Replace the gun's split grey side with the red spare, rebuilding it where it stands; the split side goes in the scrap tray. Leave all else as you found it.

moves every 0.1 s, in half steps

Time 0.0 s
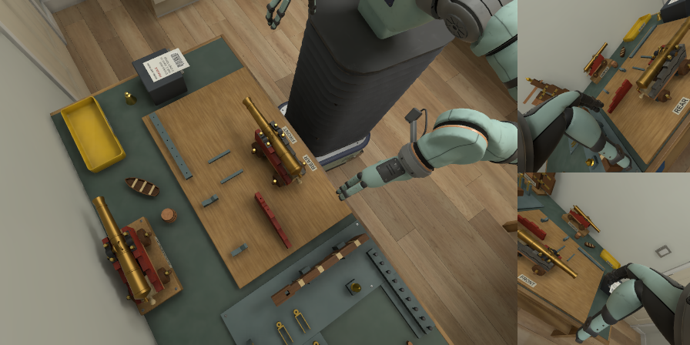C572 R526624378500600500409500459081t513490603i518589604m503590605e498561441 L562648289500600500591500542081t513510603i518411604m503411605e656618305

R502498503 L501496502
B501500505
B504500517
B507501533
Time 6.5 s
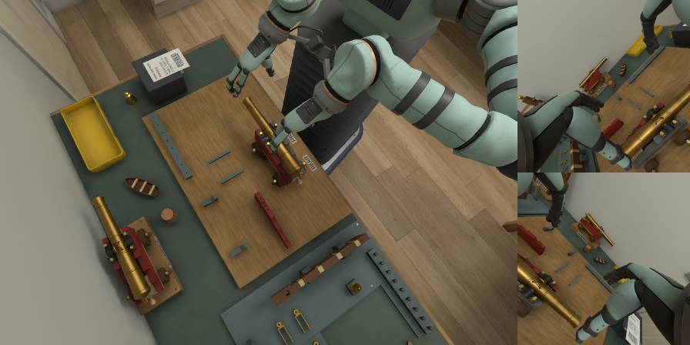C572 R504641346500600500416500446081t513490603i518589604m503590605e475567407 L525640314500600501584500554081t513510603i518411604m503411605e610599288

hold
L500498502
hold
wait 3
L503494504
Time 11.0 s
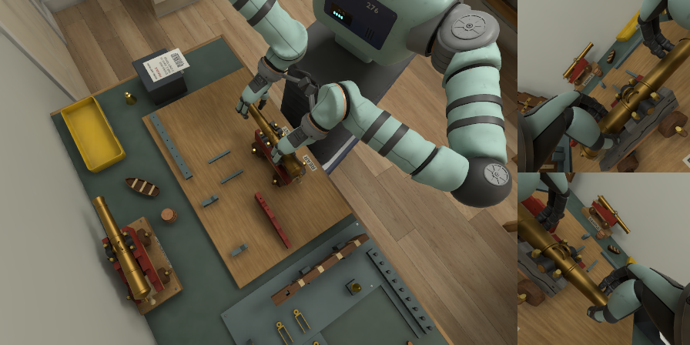C572 R505671346500600500416500446029t513518605i518563606m504556605e475585396 L525670315500600500584500554031t513483605i518436606m504441606e605620283

Rt500505500i500494500m500495500 Lt500501500i500506500
Rt500505500i500494500m500495500 Li500506500
Rt500505500i500493500m500499500 Li500507500
Rt500500499i500493500 Lt500498500i500503500m500501500
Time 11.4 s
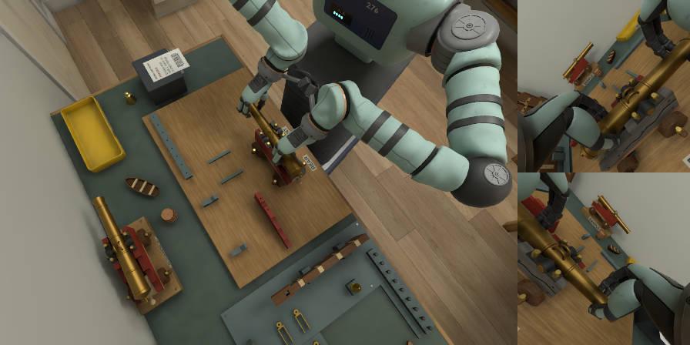C572 R505670346500600500416500446020t513522605i517556606m504553606e475585396 L525670315500600500584500554030t513484605i518442606m504440606e605620283

Ri500493499m500500499 Lt500494499i500504499m500502499
Rt500504499i500498499m500497499 L503498504500502500500t500490498i500506498m500504499
Rt500510499i500497499m500496499 Lt501488497i500508497
Rt501514497i500495498 L500498502m500504499
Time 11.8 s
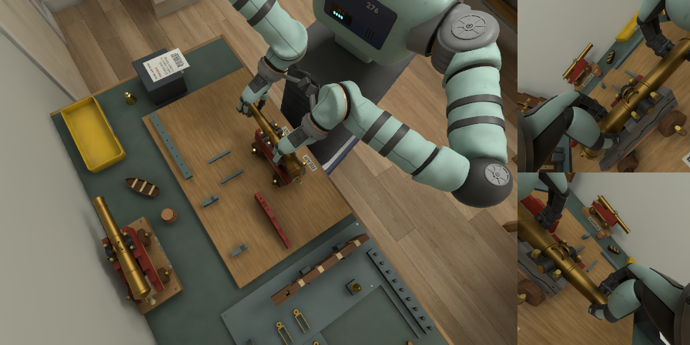C572 R505671346500600500416500446018t513522605i518553605m504553606e475585396 L525670315500600500585500553027t513482604i518443606m504442605e605621283

Rt501514497i500493498m500496498 Lt501489498i500509498m500504499
Rm500495498
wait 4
L501496504
R500488502 L501488504
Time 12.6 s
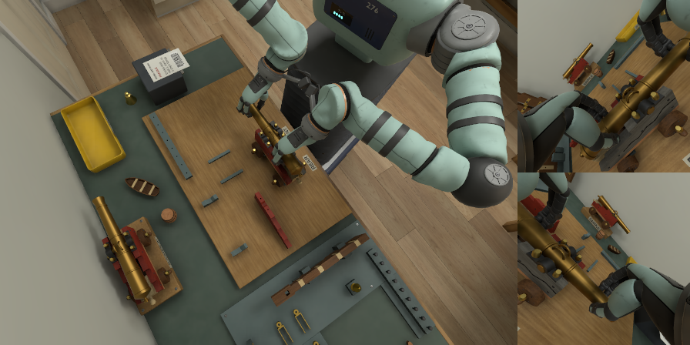C572 R505671346500600500416500446017t513523605i518553605m503553606e475585396 L525670315500600500585500553026t513482604i518443606m504442605e605621283

R500476502 L501476504
R503470504 L500468502
R503468504 L500466502
R500476502 L501474504
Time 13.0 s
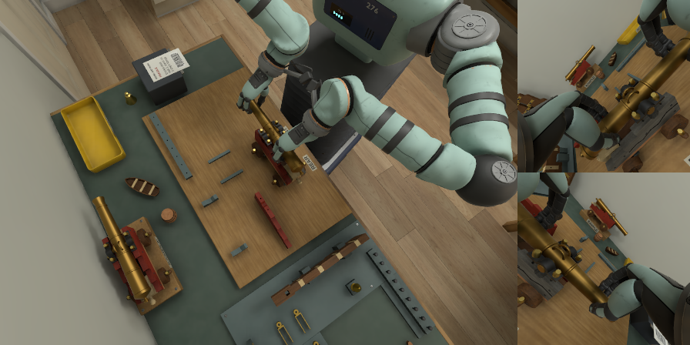C572 R505665347500600500416500446017t513523605i518553605m503553606e475581398 L525665315500600500585500553026t513482605i518443606m504442605e605617283

hold
hold
hold
L500496502
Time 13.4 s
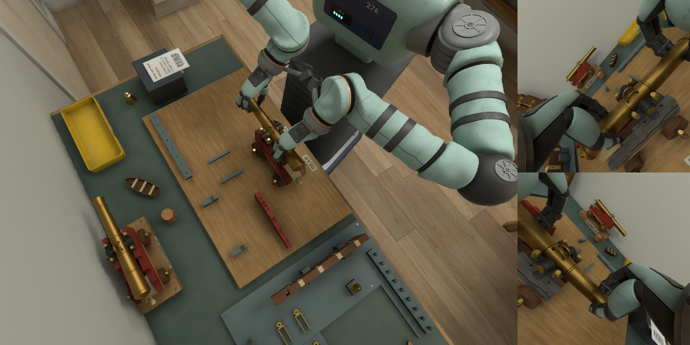C572 R505665346500600500416500446017t513523605i518553605m503553606e475581399 L525664315500600500585500553026t513482605i518443606m504442605e605616283

R504496501
R506496501
hold
hold
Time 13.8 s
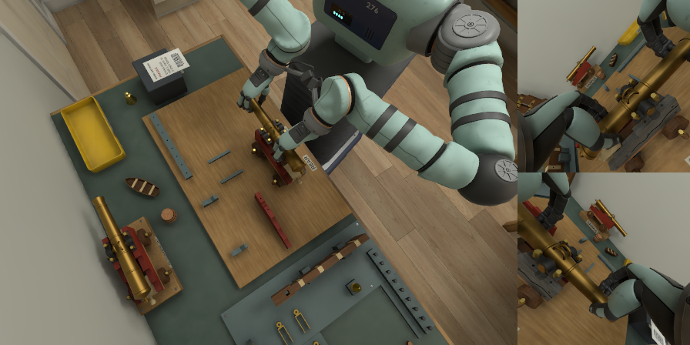C572 R505665346500600500416500446017t512523605i518553605m503553606e476581398 L525664315500600500585500553026t513482605i518444606m504442605e605616283

R493496487498500500500 L491496487
R482498469 L480496469
R467500445498500498500 L467496447498500498500
R455500425 L455496427
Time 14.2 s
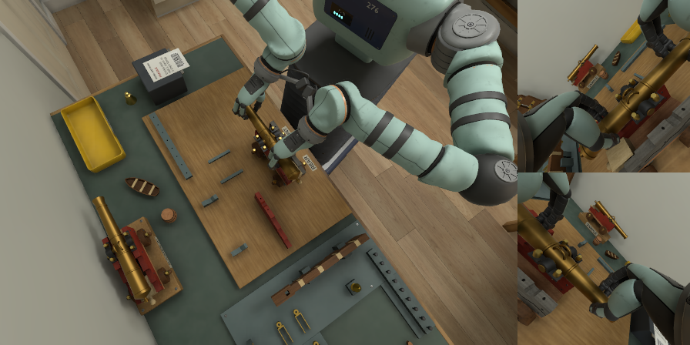C572 R501665339501600500416500446017t512523605i518553606m503553606e475583397 L521664308501600499585500553026t513482605i518444606m504442605e605617283

R447502415 L447500417
R446506413 L447504415
R446508413 L446506413
R448508412t503512497m500494498 L446506413
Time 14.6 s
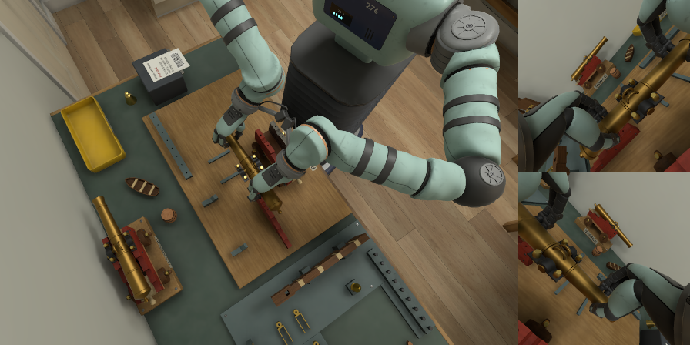C572 R489667320501600500416501446017t512523605i518553606m503553606e476589392 L509666289502600499584499553026t513482605i518444606m504442605e601621284

R448508412 L446508413
R447508415 L447508415
R449514418 L449514418
R455526427 L455524427
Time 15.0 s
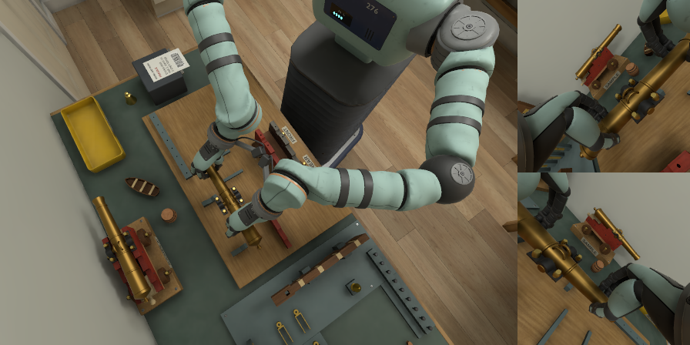C572 R478670301501600500416501446017t513523605i518553605m503553606e481599383 L497669269502600499585499553026t513482605i518444606m504442605e591625287

R472548452496500501500 L470548453
R485566476 L485566476
R497560493 L495558493
R500542502t501509498i499495499m501495498 L500542502t501491498i499506498m500503499
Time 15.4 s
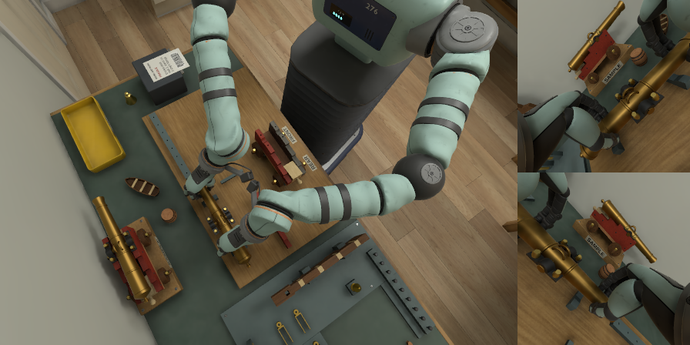C572 R473683293501600499416501446017t513523605i518553605m503553606e485612377 L493682261502600499585499553026t513482605i518444606m504442605e585632290

R501520504t500503499i500498499m500498499 L501520506t500497500i500502500m500501500
R503504504t500499500i500501500m500501500 L501504504t500501500i500499500m500499500
Rt500499500m500502500 L501500504t500501500m500498500
Rt500499500i500502500m500502500 Lt500501500i500498500m500497500
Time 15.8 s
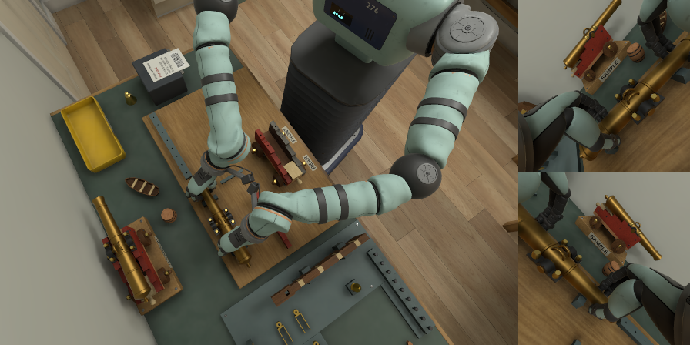C572 R473686293501600499416500446020t512521605i518554606m503554606e485614376 L493685262501600498585500553029t513484605i518443606m503442605e585634290

Rt501498500i500503500m500503500 Lt500502500i500497500m500497500
R499494504t501495500i500506500m500507500 L502492502t500505500i500493500m500494500
R501480504t501492500i500508500m500509500 L503478504t500506500i500492500m500494500e496486501
R503462506t500495500m500506500 L503460506t500503500
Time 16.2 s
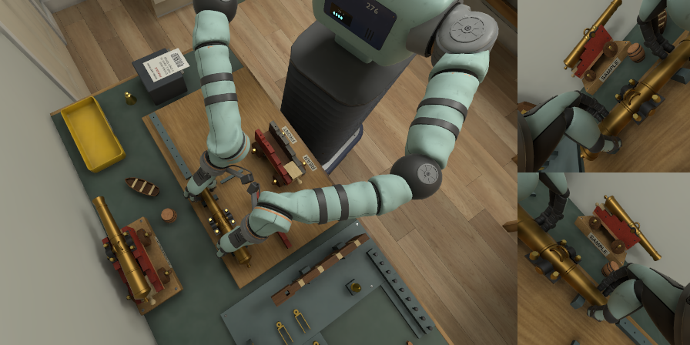C572 R473685293501600499416500446031t513516605i518560606m503560606e485613377 L493684262501600498585500553039t512488605i518436606m503436605e585633290

R510442510t500499500 L510444510
R521432516 L520440519t500494500i500504500m500503500
R547438530e491456514 L543456534500500502500t500493500i500506500m500505500
R568452544e493454516 L565480553t500493500i500506500m500505500
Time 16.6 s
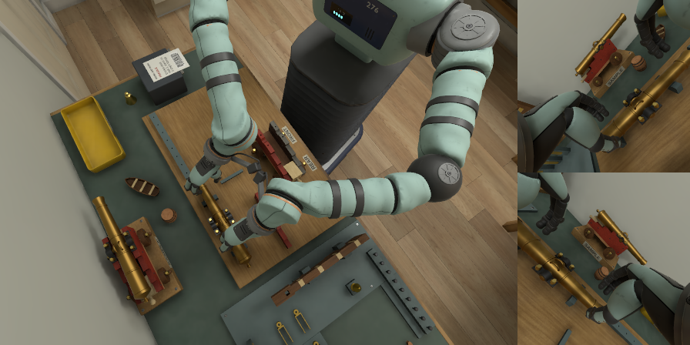C572 R479673296501600498416500446035t513515605i518563606m503563606e483603380 L498674266500600498584501554036t513485605i518437606m503437605e592627287

R579460552502500502500e502452512 L577494560502500500500t500498500i500502500m500501500
R586464555 L577498560504500499500t500494499i500505499m500502500
R588470554 L561500549t500498500i500501500m500502500
R586476557t499504500i500497500m500496500 L539500533502500500500t500496499i500503499
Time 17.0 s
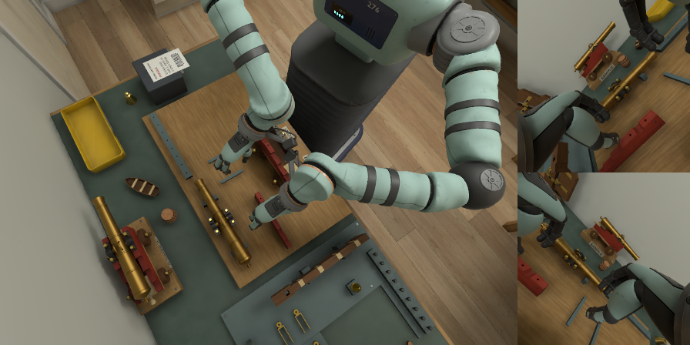C572 R497665307500600499416499446035t513515605i518563606m503563606e484592382 L513673277499600499584501554027t513480604i518442605m503440605e608626283

R586482557t500506499m500498499 L518498517t500501500i500499500
R588488556t500510498i500495499m500497499 L505498507t500501500
R588494554t500502500i500499500
R581498551i500499500m500499500
